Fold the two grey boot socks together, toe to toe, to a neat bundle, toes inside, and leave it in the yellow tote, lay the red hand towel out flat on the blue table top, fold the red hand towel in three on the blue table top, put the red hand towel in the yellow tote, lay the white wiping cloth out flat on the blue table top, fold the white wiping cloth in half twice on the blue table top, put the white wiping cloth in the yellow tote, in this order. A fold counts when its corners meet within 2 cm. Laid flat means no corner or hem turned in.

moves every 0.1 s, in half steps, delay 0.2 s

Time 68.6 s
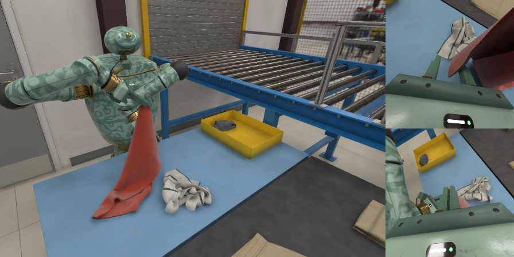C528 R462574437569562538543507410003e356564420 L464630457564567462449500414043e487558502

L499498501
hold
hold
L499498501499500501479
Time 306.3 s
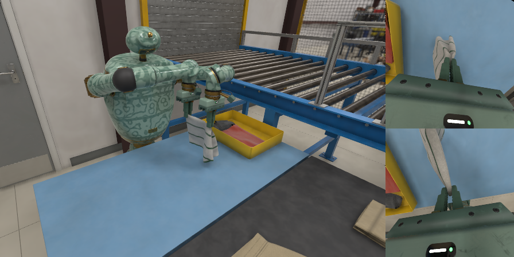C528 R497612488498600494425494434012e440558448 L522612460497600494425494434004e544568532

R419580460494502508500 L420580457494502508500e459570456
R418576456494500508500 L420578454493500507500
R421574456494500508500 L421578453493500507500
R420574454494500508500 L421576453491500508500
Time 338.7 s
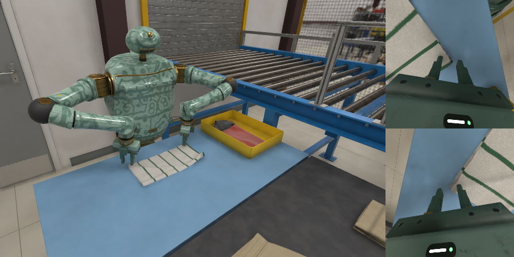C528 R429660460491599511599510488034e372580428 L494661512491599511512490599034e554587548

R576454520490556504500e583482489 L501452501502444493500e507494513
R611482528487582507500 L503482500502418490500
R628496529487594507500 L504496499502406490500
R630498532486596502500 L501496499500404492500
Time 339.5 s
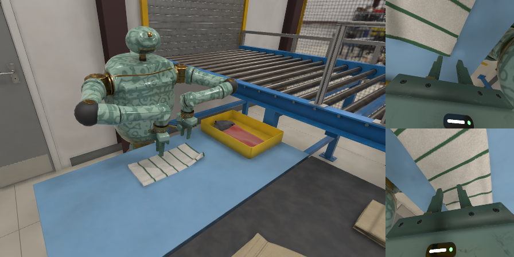C528 R470651470492600504536507407034e411582429 L495651512493600505419491558034e556590552

R630498532487596495500 L501496499499404496500
R629498533486594494500 L501496499499404496500
R626498533487592495500 L500502497500410497500
R618500533487584495500 L496508498503424497500
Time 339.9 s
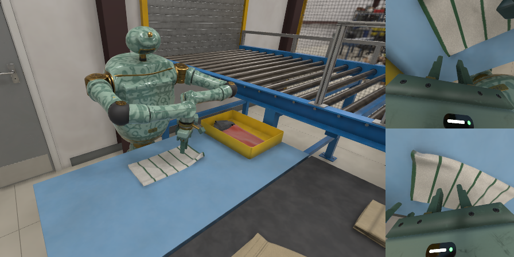C528 R498650476494600501464498407034e435587441 L496650512494600499401494486034e556596556

R578512523489558502500 L493522501507456496500
R532528508493530501500 L499528501504480496500
R511522500 L499520501
hold
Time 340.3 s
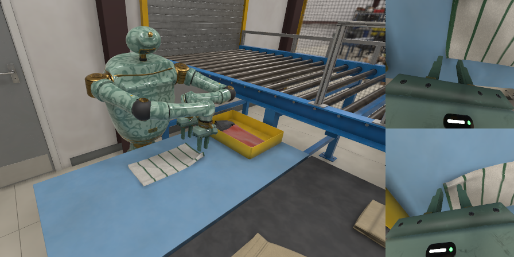C528 R519653482495600498423495437034e453590459 L496654511494600496421493440034e555602559

hold
hold
R479502506511500503488 L500500500500500500500
R463506510524500505486
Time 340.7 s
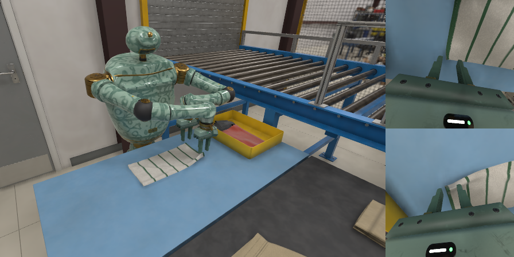C528 R520655482495600496421494439034e454591461 L496655511495600497421494439034e555604558

R473516503
R492526494503500497500
R505528490496500496500
R512522486493500493500
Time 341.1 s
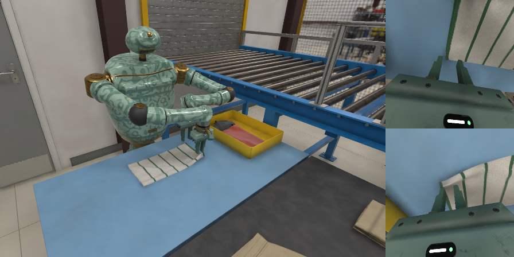C528 R514657483494600507421499438020e450594457 L496655511495600497421494439034e555604558

R512516486493500493500
R508512488493500495500
R506506495
hold
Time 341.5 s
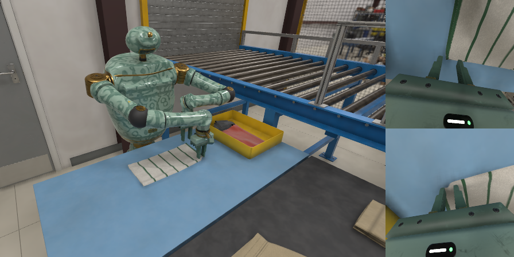C528 R517662479498600502421500438020e449597457 L496655511495600497421494439034e555604558

hold
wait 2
R499504501
R499510501
R499508499
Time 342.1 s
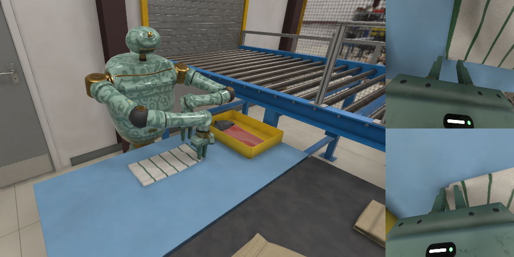C528 R517663479499600501421500438020e450597457 L496655511495600497421494439034e555604558

R500504500
hold
hold
hold
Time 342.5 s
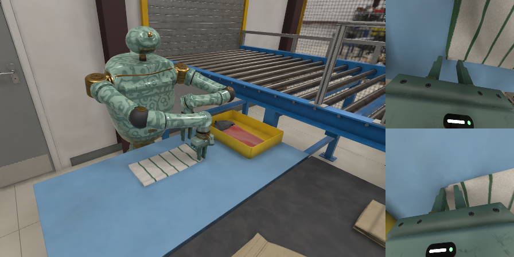C528 R517664479499600501421500438020e450598457 L496655511495600497421494439034e555604558

hold
R500504500
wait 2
R499486501
R501470504499500501513 L500500500
R510466510494502503500 L500506500
R513472517491502505500 L499510501
R509484513 L499506501
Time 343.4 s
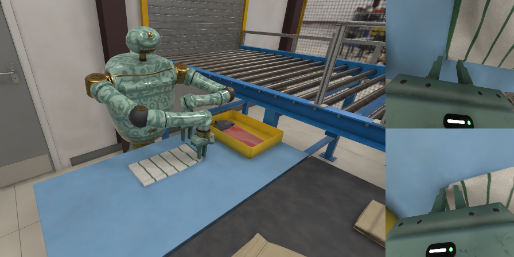C528 R517661479498600501421499438021e450596457 L496655511495600497421494439034e555604558

hold
R499498499
hold
hold
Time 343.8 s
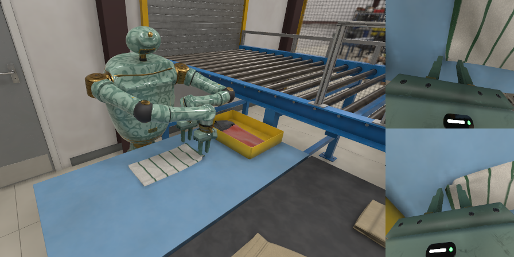C528 R519658482496600497421495439033e453593461 L496657511495600497421494439034e554605559

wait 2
R499502501 L500504500
R498522507 L500530503500500497500
R498544513497498500500 L501554504
R498544510 L501548501
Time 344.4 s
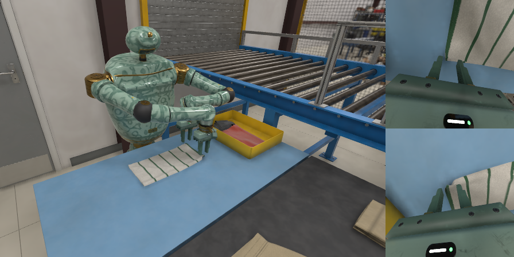C528 R519658482496600497421495439033e453593461 L496657511495600497421494439034e554605559

R500528503500500500500 L501532501
R500516500 L500524500
L501516501
R500512500 L501512501
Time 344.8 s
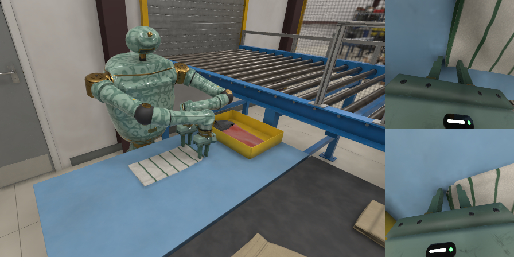C528 R519665483496600496421495439032e454597463 L496665511496600496421494439034e553609560

R500510500499500501492 L501508501501498499491
R501508501 L501508501500498500500
R501506501499500501486 L504506504501500501491
R504506502499500501500 L505506506501500501500
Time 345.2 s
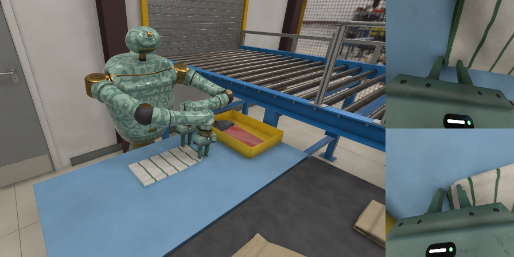C528 R519665483496600496421495439031e454597463 L496665511496600496421494439025e553609560

R506506503497500503491 L505506506499500501492
R506506503 L507506507499500501500
R504506504500500503495 L507506507500500503494
R504506504500500503495 L505506506501500501494
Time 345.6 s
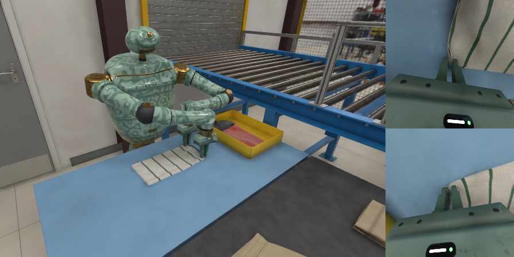C528 R520664484494600495421492439010e455596465 L496665512495600495421492439011e554609562

R504508504500500500500
L503506503
hold
L503506503501500499490
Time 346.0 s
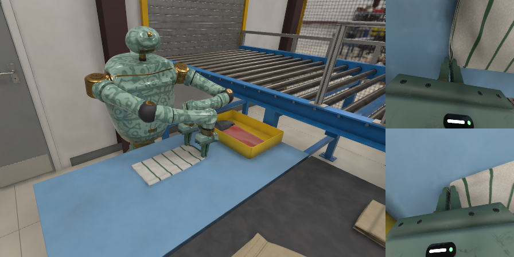C528 R521664485493600494421491439007e457596468 L497665513493600494421491439006e554609565

hold
hold
R518490513513500482500 L519488515515498484500
R534470528528498466500 L534468528527498467500
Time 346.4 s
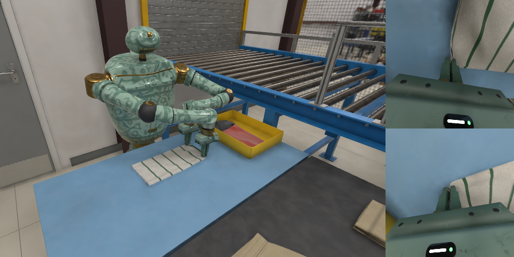C528 R521664485493600494421491439007e457596468 L498665513494600494421492439003e555608565

R540458531531498460500 L538454530531500460500e499420422
R537456531530500462500 L536454530531500463500e493416425
R522470521519500477500 L525470521521498475500
L510488507
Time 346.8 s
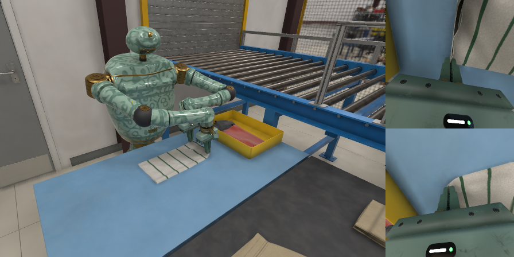C528 R527659489513599509422516439003e452599461 L504659517513599509422516439003e555598554

R501498501503500497500
hold
hold
hold
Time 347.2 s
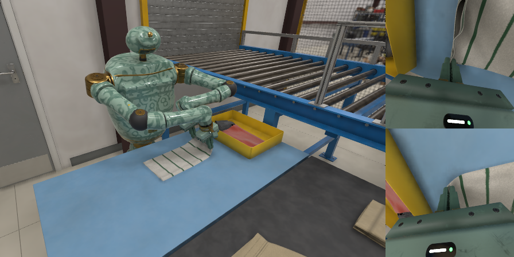C528 R530655492523596518425529441003e449601458 L507656520524596518425530441003e554592548

R497496497 L496496498
R477474481497500503500 L478476482497502503500
R456450462494500505500 L456450464495502507500
R441434448494502508500 L440434450495500507500
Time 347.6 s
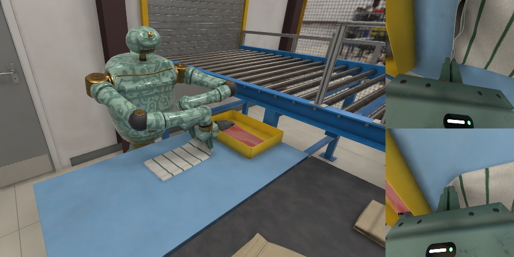C528 R529655491523596518425529441003e448601457 L506655520524596518425530441003e554592548

R433426442494502511500 L434428444494500508500
R430422439494500511500 L433426442493500510500
R429426438493500510500 L432428441493500510500
R423444432492500512500 L425446436493500510500
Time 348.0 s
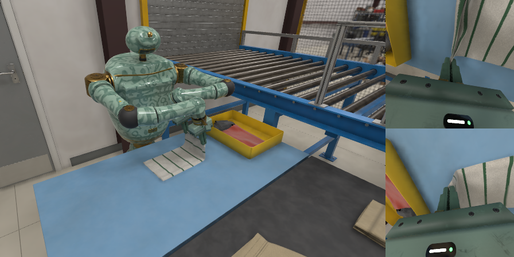C528 R518642481518597513423523441003e441592446 L495642509519597514423523441003e548587536

R419468428492500512500 L421470432492500512500
R421512429492500512500 L423514432491500511500
R425550433492500512500e440518471 L427554436491500511500e446558460
R430572439492500512500 L433576439491500511500
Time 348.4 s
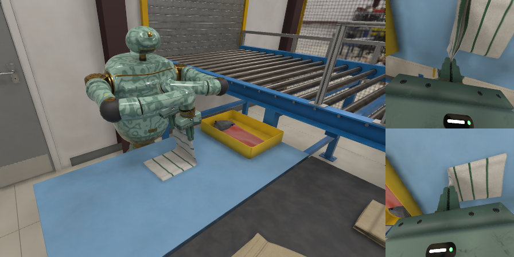C528 R501629466512599508422514439003e428581436 L478630495511599509422514439003e537582522

R437578444493500510500 L438582445490500510500
R445570453494500508500 L447574454490500510500
R456554464495500507500 L458558463493500507500e468532489
R477530481 L478534479496502504500e483510494
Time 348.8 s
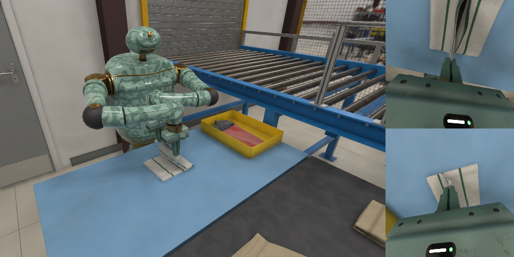C528 R486644452504600502421504439003e415586430 L463644482503600504421505439003e524595515

hold
R500498500499500501500
hold
hold
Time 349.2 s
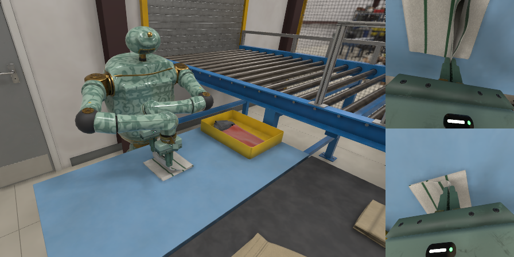C528 R480652447501600500421501439003e410589429 L457652476500600500420500439003e519598513

hold
R493510495 L490510493
R485522487 L480522481499498499500
R478528479 L473528473
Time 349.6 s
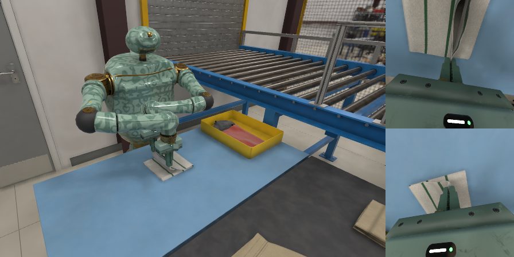C528 R480652447500600500421500439003e410589429 L457652476500600500420500439003e520599513

R477528478 L471530472
R481526482 L475528476
R484520485500500500510 L482520481499500501510
R490512493 L490510490
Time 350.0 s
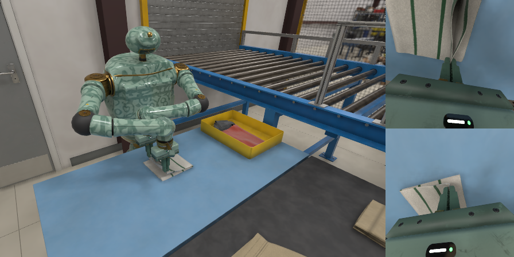C528 R476657443500600500421500439003e406592428 L452658471501600501421501439003e512601510

hold
L500500500
R499498501500500500515 L499500499499498499515
R493498495 L493498495
